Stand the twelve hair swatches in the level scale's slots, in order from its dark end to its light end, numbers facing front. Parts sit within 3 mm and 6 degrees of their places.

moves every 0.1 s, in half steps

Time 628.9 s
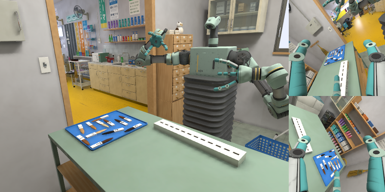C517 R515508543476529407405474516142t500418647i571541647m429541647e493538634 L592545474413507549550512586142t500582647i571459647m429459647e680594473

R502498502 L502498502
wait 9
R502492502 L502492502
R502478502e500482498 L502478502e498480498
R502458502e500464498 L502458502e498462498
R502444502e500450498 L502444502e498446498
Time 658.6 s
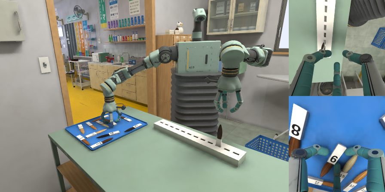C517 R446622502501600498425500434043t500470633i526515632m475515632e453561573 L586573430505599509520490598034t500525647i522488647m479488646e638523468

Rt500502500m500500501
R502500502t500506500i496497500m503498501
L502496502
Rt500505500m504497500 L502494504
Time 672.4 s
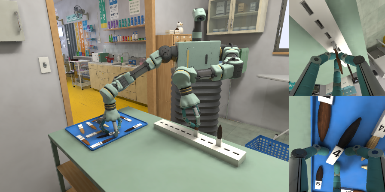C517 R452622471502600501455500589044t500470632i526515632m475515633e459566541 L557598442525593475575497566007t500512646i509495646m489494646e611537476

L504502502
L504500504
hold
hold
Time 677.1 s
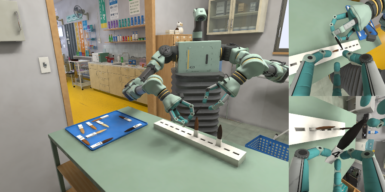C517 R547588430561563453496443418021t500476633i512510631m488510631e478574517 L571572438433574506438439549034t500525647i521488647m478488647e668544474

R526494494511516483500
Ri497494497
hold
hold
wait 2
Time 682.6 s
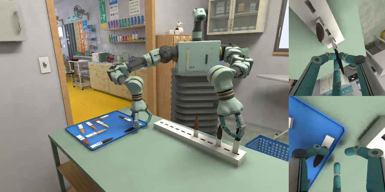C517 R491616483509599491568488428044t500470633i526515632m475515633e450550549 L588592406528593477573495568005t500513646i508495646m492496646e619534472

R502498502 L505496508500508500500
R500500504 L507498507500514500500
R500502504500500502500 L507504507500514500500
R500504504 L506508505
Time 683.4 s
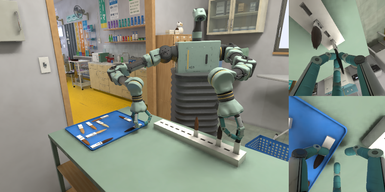C517 R490618483508599491568488428044t500470633i526515632m475515633e450551549 L588594406526593475578495562005t500513646i508496646m492496646e623536472

R502504502 L504512504
R502504502 L502512504
R502504502 L504510504
R502504504 L503510506
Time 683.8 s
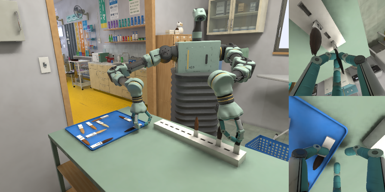C517 R490619483508599491568488428044t500470633i526515632m475515633e451552549 L588597406526593475578495562005t500513646i508496646m492496646e622537472

R502502504
hold
R502500502 L502498504
hold
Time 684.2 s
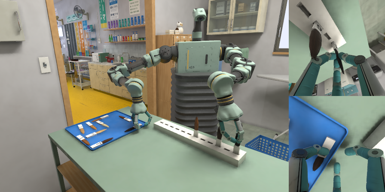C517 R490619483508599491568488428043t500470633i526515632m475515633e451552549 L588598406526593475578495562005t500513646i508496646m492496646e622538472

Lt500489495m503506497
Rt500499500 Lt500491496i497505498m502505498
R499500506 Lt500497498i499502499m501502499
R493502511 Lt500501500i501500500m499500500
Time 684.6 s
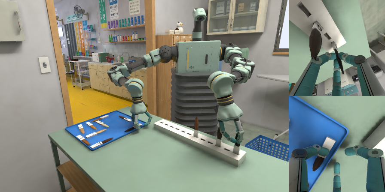C517 R490620483508599491568488428043t500470632i526515632m475515633e451552549 L588598406526593475578495562006t500513646i508495646m492495646e622538472

R485502517 Lt500502500i502499500m498499500
R482500522 Lt500503500i503499500m497499500
R482500524t500498502 Lt500504500i504498500m496498500
R484498521 Lt500511500i511494501m489494501
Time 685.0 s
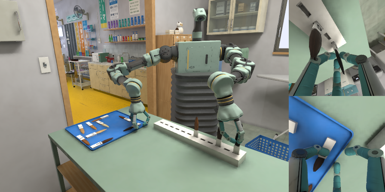C517 R488620486508599491568488428042t500472631i526515632m475515633e449549552 L588598406526593475578495562012t500517647i511494646m489494646e622538472

R489492515500500500500t500497503 L503484506t500508500i511494501m489494501
R491484513502500502500 L504468506
R487486517507500507500t500497503 L509438511503490506500i504497500m496497500
R480492524513500513500t500499500 L514414519507478511500
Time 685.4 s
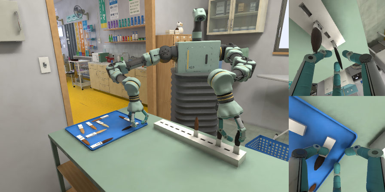C517 R485618489506600493568490428044t500469634i526515632m475515633e448546554 L588594407526593475578495563033t500525647i521488647m479488647e623536472

R482500526513500513500t500501499 L523400534514452523500i501499500
R488502519511500509500 L530402550521432530500e539436487
R495504512t500501499e504512496 L535420555527420530500
R499502506 L533438553528424526500
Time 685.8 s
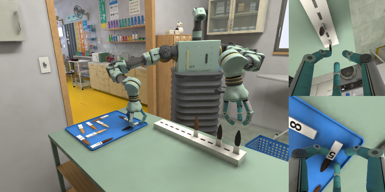C517 R482619492501600500569499427044t500470633i526515632m475515633e448545553 L592578413517598492553498585034t500525647i521487647m479487646e631526469

L526464544524440518500
L517476531517458511500
L510484519510476505500
hold
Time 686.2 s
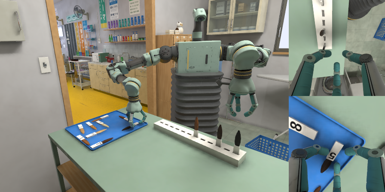C517 R482620492500600500569500427044t500470633i526515632m475515633e448547553 L595574419509599507526490596034t500525647i522487647m479487646e636523469

R502498502
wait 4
L504498504
hold
hold
L504496506
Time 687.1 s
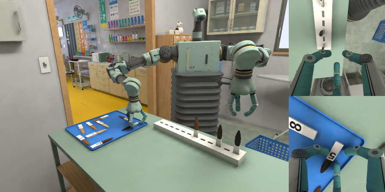C517 R482620492500600500569500427044t500470633i526515632m475515633e448547553 L595574420508599509525489596034t500525647i522487647m479487646e636523469

R498498504500496502500
R498502504
R499506506502496500500
R500508504
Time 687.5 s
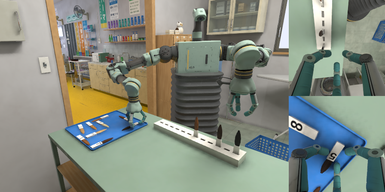C517 R481620492500600500570500429044t500470633i526515632m475515633e448547553 L595573420508599509525489596034t500525647i522487647m479487646e636523468

R500510502502500498500
R502508502502500498500
hold
hold
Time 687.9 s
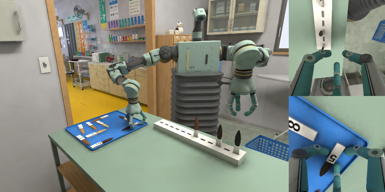C517 R481622492501600501570500429044t500470633i526515632m474515632e449548553 L595573420508599509525489596034t500525647i522487647m479487646e636523468

hold
R502500504t500506500i496497500m504497500
R502502502
Rt500505500i496497500m504498500 L502496504
R500502502t500503500i496498500m504498501 L502494504500498500500
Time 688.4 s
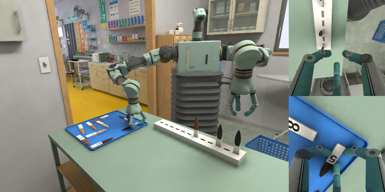C517 R482622492501600501570500429034t500476632i522512632m478512632e449548553 L595573420508599509525489596034t500525647i522487647m479487646e636523469

Rt500503500i496498500m504498501 L503490508500494502500
Rt500498500i498499500 L503486512501490506500
Rt500497500i501500500m504498500 L503484516501488508500
R502502504m504497500 L504484520503484510500
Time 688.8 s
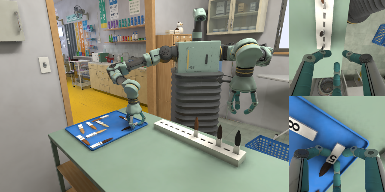C517 R481622492501600501570500429030t500474632i520512632m482511632e449548553 L595571421505599509520490597034t500525647i522487647m479487646e639522468

Rt500502500i498499499m500499500 L502484522503480512500
R502500504t500505499i495497498m501499499 L502484524505476514500
R502496504t500507497i492495496m504497497 L502484526505474516500
R502488502t500506498 L502482528507472515500
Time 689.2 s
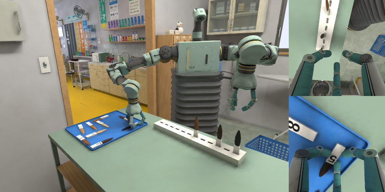C517 R481622493501600502570500429026t500476632i516511631m484511631e449548553 L595569425496599512507488599034t500525647i522487647m479487646e646521468

R506472499498496500500t500506498i495495497m505496497 L503482530510470517500
R512454497496492498500i498496499 L503480534510468517500
R531440487490478495500m503495498 L503480536512466519500
R554432475483462491500 L501480538514466519500
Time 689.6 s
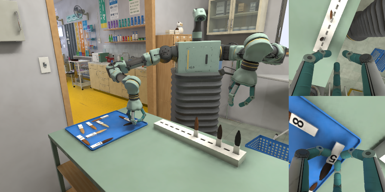C517 R484615491503600498575496434023t500476632i514510631m485511631e448545553 L595566430483597516489482598034t500525647i522487647m479487646e655521469

R579430461475442488500 L501482536516464519500
R596434452469430487500 L499484536516464519500
R606440447463422489500t500506497i500495499m501494498 L497484534518466519500
R612446444457420492500 L497486534518466519500
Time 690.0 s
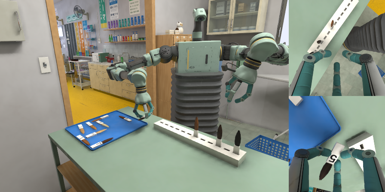C517 R501604482514598483594482472023t500476632i514510631m485510631e449548549 L594564436468593520472471591034t500525647i522487647m479487646e664522470

R614450444453420496500 L495486535520468518500
R613454442450420498500 L495488535520468518500
R613458442448422502500i501495500m501494498e546574448 L493490535519470516500
R615460442444424507500 L491492531519472514500
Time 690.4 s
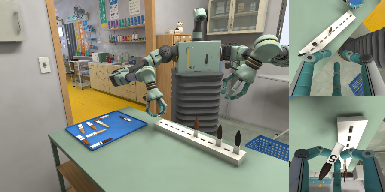C517 R520597471527590465595481524023t500476633i514510631m485510631e454557541 L592562442455587522459458581034t500525647i522487647m479487646e671524472

R616462444441426511500 L488496529519476512500
R615462442439428515500 L486500525517480513500
R615464442437432517500 L484506521515482511500
R615466442436436522500e580576445 L481508516511486507500
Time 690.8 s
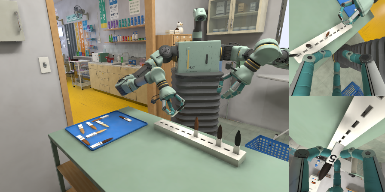C517 R540591460538577449576505564024t500476633i515510632m485510631e465570532 L589562446447581525453447570034t500525647i522487647m479487646e675528474

R612468444434440524500e584574453 L481510512506490505500
R604470449436446526500e583566459 L481510508
R591476456444456523500 L484510505502498502500
R573480466454466520500 L486508503
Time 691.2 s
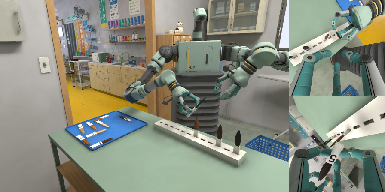C517 R558586451546562437551540576024t500476633i515510632m485510631e478581524 L585564447444579525451444567034t500525647i522487647m479487646e674530473

R552486475465476515500 L492506503
R533488485477486510500 L494502503
R518494494
R508496499496498500500 L498498504
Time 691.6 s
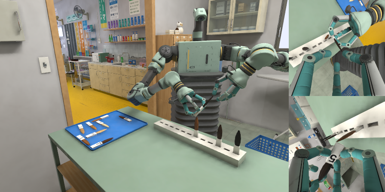C517 R564584448548556433541553574024t500476633i515510632m485510631e484584522 L584565447444579525451444567034t500525647i522487647m479487646e673531473

hold
hold
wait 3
L500498502
R498498502t500507495i501495498m501494498
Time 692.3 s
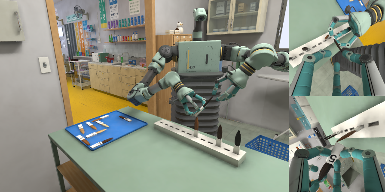C517 R564584448549556433542553574024t500476633i515510632m485510631e484585522 L584565447444579525451444567034t500525647i522487647m479487646e673531473

hold
hold
hold
L491494511493494493500t500496500i497502500m503502500
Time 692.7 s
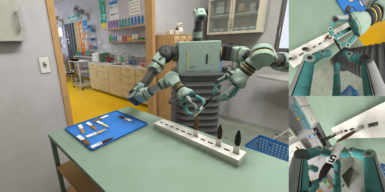C517 R563584448549556433542552574024t500476632i516509631m485510631e484585522 L584565447444579525451445567034t500525647i522487647m479487646e673531473

L479494518488488483500t500495500i496503500m504503500
L464504519486486479500t500495500i496503500
L453522512488488483500t500495500i496503500m504503500
L450536502493492489500t500495500i496502500m504502500
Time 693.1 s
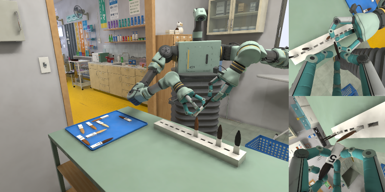C517 R563584448549556433542553574024t500476632i516510631m485510631e484585522 L578567449452586515441455567022t500518647i517491647m483491647e669527472

L454540498t500495500i495502500m504502500
R502498502 L470530497t500495500i495502500m505502500
L486516499t500495500i495503500m504502500
Lt500495500i495503500m505503500
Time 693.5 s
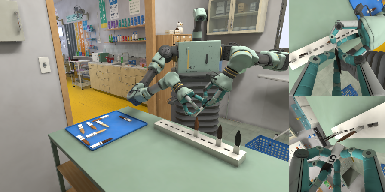C517 R563585448549556433542552574025t500476632i516509631m484510631e484585522 L572573448453587514439456566011t500512647i511493647m488493647e663529470

L502500502t500500499i495503500m505503500
Lt500499499i499501499m501501499
Lt500495498i496503497m505503497
Lt500491496i493505495m507505495
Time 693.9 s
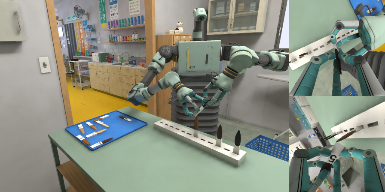C517 R563585448549556433542552574025t500476632i516509631m484510632e484585522 L573573448453587514439456567008t500512647i509494646m490493647e663529470

Rt500506497i500497499m501496498 Lt500490496i491506495m509506495
Rt500502499i500499500m500499499
Rt500499500i501500500m499500500 Lt500492496i493506495m507507495
Rt500498500i502501500m498501500
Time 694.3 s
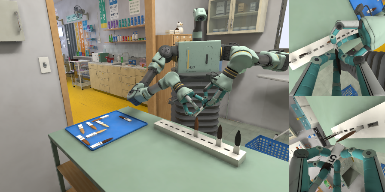C517 R563584448549556433542552574026t500475632i516510631m484510632e484585522 L572573448453587514439456567006t500511646i508494646m491493646e663529470

R500496504t500496500i504502500m497501500
R493492511t500496500i504502500m496502500 L502496504
R479486518504502500500t500496500i508504500m492504500 L504494504498502500500
R452484524512508495500i507504501m493504501 L508490501496504500500
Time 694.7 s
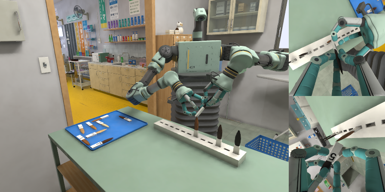C517 R561583449548557433542552575038t500470632i522513631m478513632e482584523 L573573448453587514440457567006t500512646i508494646m491494646e663529470

R422486527523516488500i505503501e436460532 L512486499494508499500i494507496m506507496
R388496526536528481500e418446549 L514484495488514495500
R366504524544536476500e411432560 L513482489483522491500
R353510521550542476500m499500500e409422566 L515484483475532486500
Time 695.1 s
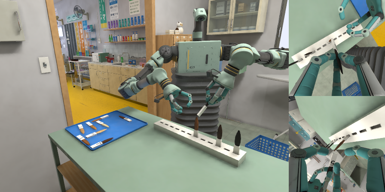C517 R542584454545565439559530575044t500469632i525515632m475515633e469575530 L575570446457590512445464575006t500512646i508495646m491494646e663527470

R351514517552546475500e419418565 L516486477470540482500
R351516515552548477500i501500500e433418558 L517488468466548479500
R353518513550552478500 L517488464466556475500t500491496i495507496m505507496
R352520511549554482500 L518492458463564471500
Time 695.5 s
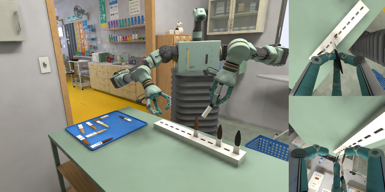C517 R516587456538577448581499558044t500469632i526515632m474515633e456561542 L578569440472596504467486593006t500512647i508495646m491494646e658523469

R352522511547556482500t500501501 L518494454463572465500
R352522509547556486500 L518498450467578461500
R352524509545558486500 L518502448470580456500
R354526507543560488500 L516508448474580456500
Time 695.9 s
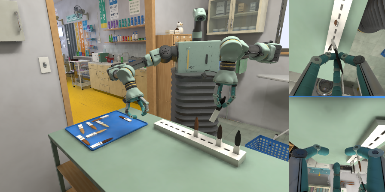C517 R490592457530586460594478525044t500470633i526515632m474515633e450549548 L581569431494600493512508599006t500512647i508495646m490495646e648519468

R354528509543562490500 L515516446478580454500i496507497
R356528506542562492500 L512524449484578453500
R356530508540564497500 L510532451488572453500
R356534506538566499500 L506542455492562457500
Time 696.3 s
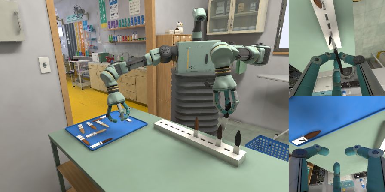C517 R464598458522594472595473482044t500470633i526515632m474515633e449545546 L584574421516597482556507582006t500512647i509495646m491495646e636521469

R356538506536566501500 L503552462497550462500
R358542506534566503500 L499560470500536472500i496508496m504506497
R364546506531564505500 L496560478498524482500
R386552504527556506500 L497556486
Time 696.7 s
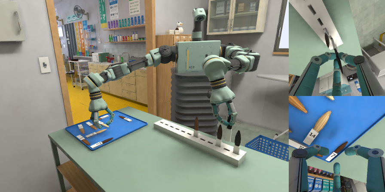C517 R438606459513598485580481443044t500470633i526515632m474515633e452547538 L583584415527593477573496569006t500512647i509495646m490494646e626528470

R412554504521544506500 L497550492498506498500
R448550502512528505500 L498536498500502500500
R474540504506514505500 L498524502
R492524503
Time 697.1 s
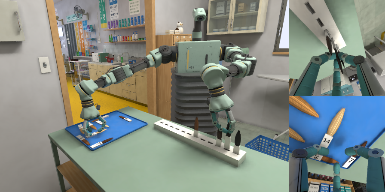C517 R429615460509599491569487429044t500470633i526515632m474515633e457550528 L582591414527593476574496567006t500512647i509495646m490494646e623533471

L502502504
hold
hold
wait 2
R504496504
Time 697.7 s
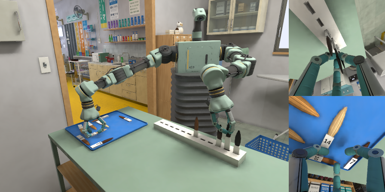C517 R428616459508599491569488429044t500470633i526515632m474515633e457551527 L582591414527593476574496567006t500512647i509495646m490494646e623533471

R506494503 L504496506t500490495i496507497m503507497
hold
hold
hold
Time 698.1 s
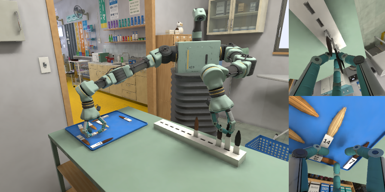C517 R429616459508599491569488429044t500470633i526515632m474515633e457551528 L583591414527593476574496567006t500512647i509495646m490495646e623533471

hold
R503496506 L502496504498496500500
R505498508 L504498502496492496500
R505500510500502500500 L504500500496490496500
R505500510 L504506502
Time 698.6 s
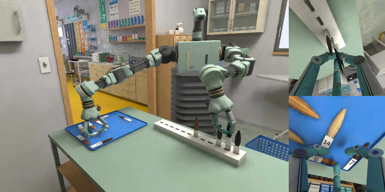C517 R429616460508599491569488429044t500470633i526515632m474515633e457551528 L583592413530592476571496571006t500512647i509495646m490495646e622533472

R505500510 L502510504
R505500508 L502512504
R504496504 L504496504
R504494504
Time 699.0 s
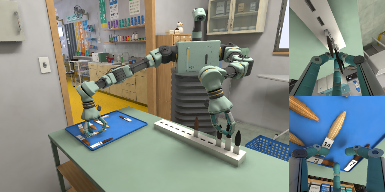C517 R429616461508599491569488428044t500470633i526515632m474515633e456551529 L582592414530592476570496571006t500512647i508495646m490495646e620534472

R504494502
hold
hold
hold
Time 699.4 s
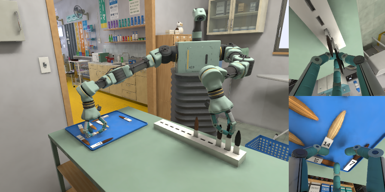C517 R429616461508599491569488429044t500470633i526515632m474515633e456551530 L583592413530592476570496571006t500512647i509495646m490495646e621534472

R503496506 L503494506
L502492504
L504490506500502502500
L505492508502504502500
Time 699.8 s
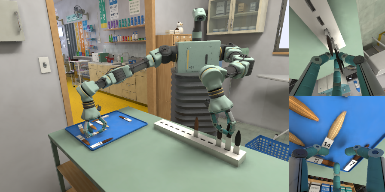C517 R429616461508599491569488429044t500470633i526515632m474515633e456551530 L583592413529592476571496571006t500512647i509495646m490495646e621534472

L507494509502504502500
L505494508502504502500
hold
hold
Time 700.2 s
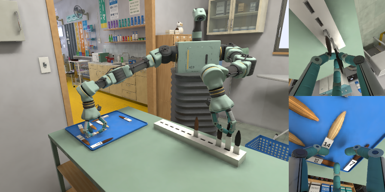C517 R429616461508599491569488429044t500470633i526515632m474515633e456551530 L583591414528593476572496569006t500512647i509495646m490495646e623533471

hold
hold
R504500504 L502498502502498502500
R504504504 L500500500502496504500
R504508504 L498504500
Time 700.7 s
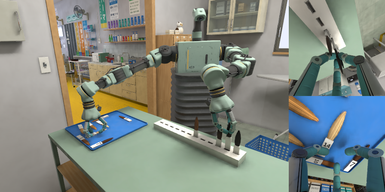C517 R429617461508599491569488429044t500470633i526515632m474515633e456551530 L583591413527594478571496570006t500512647i509495646m490495646e622533471

R502508502 L500506502
R502508502 L500508502
R504508502 L502510504
L502510504500500500500
